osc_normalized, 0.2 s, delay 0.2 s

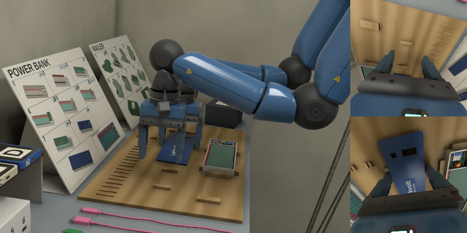R 516 -67 24, 0 0 -100, -100 1 0, 94. L 521 199 84, 0 0 -100, 100 1 0, 72. Base. Camera 359 1089 435, 14 -95 -28, -98 -17 7

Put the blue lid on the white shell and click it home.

[0.000, 0.000, 0.000, 0.000, 0.000, 0.000, -0.49, 0.000, 0.000, 0.000, 0.000, 0.000, 0.000, -0.54, 0.000, 0.000, 0.000]
